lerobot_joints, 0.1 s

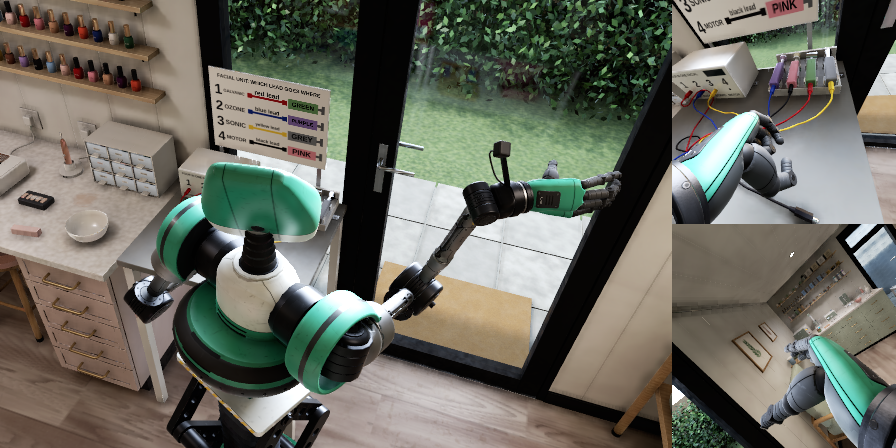R joints 74 -6 16 118 -33 -82 59, 486 -395 706, 100 0 -5, 1 -98 22, 96, tips 15 -12 123, 21 106 124, 4 106 125, -13 107 122, -28 104 102. L joints -21 24 15 128 10 -71 65, 390 366 66, 27 -26 -93, -59 -80 5, 11, tips 17 -28 106, 18 -66 107, 7 -43 74, -10 -40 66, -21 -39 60. Torso joints 331. Base. Camera -505 -614 1294, 59 48 -65, 67 -74 6
{"right_j1.pos": 73.6, "right_j2.pos": -6.2, "right_j3.pos": 16.5, "right_j4.pos": 118.4, "right_j5.pos": -32.7, "right_j6.pos": -81.6, "right_j7.pos": 58.8, "right_grip.pos": 100, "right_thumb_x.pos": 14.9, "right_thumb_y.pos": -12.0, "right_thumb_z.pos": 123.1, "right_index_x.pos": 21.1, "right_index_y.pos": 105.6, "right_index_z.pos": 124.2, "right_middle_x.pos": 3.9, "right_middle_y.pos": 106.3, "right_middle_z.pos": 125.3, "right_ring_x.pos": -12.5, "right_ring_y.pos": 106.7, "right_ring_z.pos": 121.6, "right_little_x.pos": -28.1, "right_little_y.pos": 104.4, "right_little_z.pos": 102.2, "left_j1.pos": -21.4, "left_j2.pos": 24.0, "left_j3.pos": 15.2, "left_j4.pos": 127.9, "left_j5.pos": 10.0, "left_j6.pos": -71.5, "left_j7.pos": 65.4, "left_grip.pos": 12, "left_thumb_x.pos": 17.2, "left_thumb_y.pos": -28.3, "left_thumb_z.pos": 106.4, "left_index_x.pos": 17.6, "left_index_y.pos": -66.0, "left_index_z.pos": 107.4, "left_middle_x.pos": 6.6, "left_middle_y.pos": -43.4, "left_middle_z.pos": 73.7, "left_ring_x.pos": -9.8, "left_ring_y.pos": -40.5, "left_ring_z.pos": 65.9, "left_little_x.pos": -21.1, "left_little_y.pos": -38.7, "left_little_z.pos": 59.9, "t1.pos": 330.6, "forward.pos": 0.0, "left.pos": 0.0, "turn_left.pos": 0.0}

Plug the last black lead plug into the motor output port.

{"right_j1.pos": 73.5, "right_j2.pos": -6.2, "right_j3.pos": 16.5, "right_j4.pos": 118.4, "right_j5.pos": -32.7, "right_j6.pos": -81.6, "right_j7.pos": 58.9, "right_grip.pos": 100, "right_thumb_x.pos": 14.9, "right_thumb_y.pos": -12.0, "right_thumb_z.pos": 123.1, "right_index_x.pos": 21.1, "right_index_y.pos": 105.6, "right_index_z.pos": 124.3, "right_middle_x.pos": 3.9, "right_middle_y.pos": 106.3, "right_middle_z.pos": 125.3, "right_ring_x.pos": -12.6, "right_ring_y.pos": 106.7, "right_ring_z.pos": 121.6, "right_little_x.pos": -28.1, "right_little_y.pos": 104.3, "right_little_z.pos": 102.2, "left_j1.pos": -32.3, "left_j2.pos": 27.6, "left_j3.pos": 18.8, "left_j4.pos": 130.4, "left_j5.pos": 21.3, "left_j6.pos": -59.6, "left_j7.pos": 53.7, "left_grip.pos": 12, "left_thumb_x.pos": 16.6, "left_thumb_y.pos": -27.9, "left_thumb_z.pos": 106.1, "left_index_x.pos": 17.3, "left_index_y.pos": -66.8, "left_index_z.pos": 107.6, "left_middle_x.pos": 6.6, "left_middle_y.pos": -43.9, "left_middle_z.pos": 73.2, "left_ring_x.pos": -9.9, "left_ring_y.pos": -40.6, "left_ring_z.pos": 65.6, "left_little_x.pos": -20.9, "left_little_y.pos": -38.6, "left_little_z.pos": 60.0, "t1.pos": 330.8, "forward.pos": 0.0, "left.pos": 0.0, "turn_left.pos": 0.0}
